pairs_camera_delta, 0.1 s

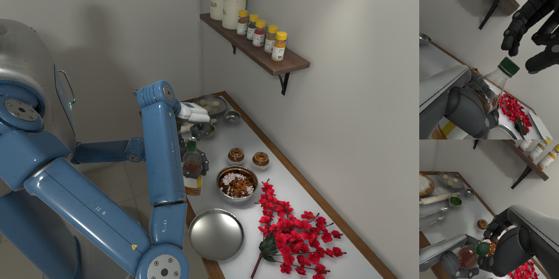R -74 -3 980, 0 74 67, 71 -47 52, 47, tips 21 32 177, 33 101 178, 9 100 178, -14 57 94, -30 56 85. L -41 132 1055, 68 66 -32, -71 48 -51, 27, tips 25 -45 171, 29 -99 175, 6 -87 175, -17 -99 172, -39 -119 156. Camera 958, 0 -74 -67

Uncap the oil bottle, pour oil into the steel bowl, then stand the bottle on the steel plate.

R: position x=+1 y=+1 z=+1 grip=+1 thumb thumb_x=+0 thumb_y=+0 thumb_z=+0 index index_x=+0 index_y=+0 index_z=-1 middle middle_x=+0 middle_y=-1 middle_z=-1 ring ring_x=+0 ring_y=+0 ring_z=+1 little little_x=+1 little_y=-1 little_z=+0 | L: position x=-1 y=+7 z=+7 rotation rx=-1.2 ry=-0.3 rz=+0.5 grip=-15 thumb thumb_x=+1 thumb_y=-36 thumb_z=-13 index index_x=-1 index_y=+17 index_z=-3 middle middle_x=+0 middle_y=+10 middle_z=-4 ring ring_x=+0 ring_y=+5 ring_z=-1 little little_x=+0 little_y=+1 little_z=+0
